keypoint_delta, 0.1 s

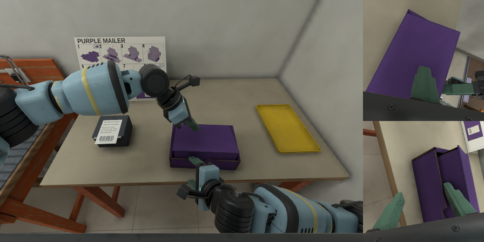R 35 495 217, -34 63 70, 1 -74 67, 70. L 45 400 325, 56 83 -6, 13 -16 -98, 0. Base. Head 0 49. Camera 554, 0 75 66, 100 0 0

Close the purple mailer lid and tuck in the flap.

R500500501500504497501498503 L513513470487511502493505512 B500500500
